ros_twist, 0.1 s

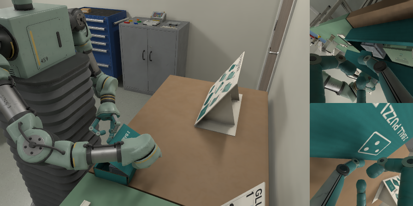R 511 -86 56, -32 57 -76, 14 82 56, 10, tips 0 0 146, 17 9 108, -17 10 109. L 374 -82 93, 38 -70 -60, 9 68 -73, 9, tips 0 0 146, 16 -10 109, -16 -10 108. Base. Camera 787 -655 688, -31 79 -53, 93 36 1

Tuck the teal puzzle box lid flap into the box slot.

right_twist: {linear: {x: 0.000, y: 0.000, z: 0.000}, angular: {x: 0.00, y: 0.00, z: 0.00}}
right_gripper: {position: 0.013}
right_thumb: {thumb_x: 0.000, thumb_y: 0.000, thumb_z: 0.000}
right_index: {index_x: 0.000, index_y: 0.000, index_z: 0.000}
right_middle: {middle_x: 0.000, middle_y: 0.000, middle_z: 0.000}
left_twist: {linear: {x: 0.005, y: 0.000, z: -0.024}, angular: {x: -0.05, y: -0.24, z: 0.10}}
left_gripper: {position: 0.011}
left_thumb: {thumb_x: 0.000, thumb_y: 0.000, thumb_z: 0.000}
left_index: {index_x: 0.000, index_y: 0.000, index_z: 0.000}
left_middle: {middle_x: 0.000, middle_y: 0.000, middle_z: 0.000}
cmd_vel: {linear: {x: 0.000, y: 0.000}, angular: {z: 0.00}}
